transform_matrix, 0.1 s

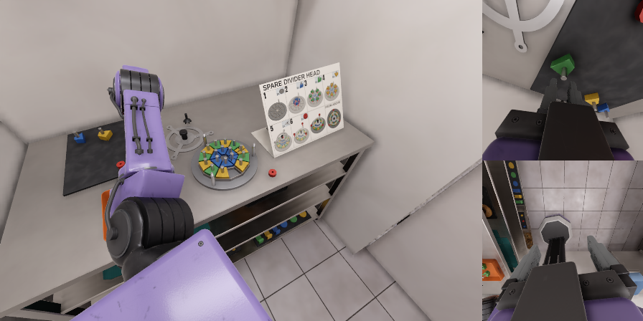R 388 -170 385, 0 0 -100, 0 -100 0, 94. L 194 894 93, -6 34 -94, -98 -19 0, 24. Base. Head 52 48. Camera 99 62 629, 41 53 -74, 79 -62 0
right matrix: 1.000 0.001 0.001 0.388 0.001 -1.000 0.001 -0.170 0.001 -0.001 -1.000 0.385; gripper: 0.094
left matrix: 0.176 -0.982 -0.064 0.194 -0.923 -0.187 0.336 0.894 -0.342 0.000 -0.940 0.093; gripper: 0.024
base: 0.000 0.000 0.000
head: 0.906 0.838

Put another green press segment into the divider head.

right matrix: 1.000 0.001 0.000 0.388 0.001 -1.000 0.002 -0.170 0.000 -0.002 -1.000 0.385
left matrix: 0.176 -0.982 -0.065 0.193 -0.923 -0.188 0.337 0.894 -0.343 0.000 -0.939 0.066
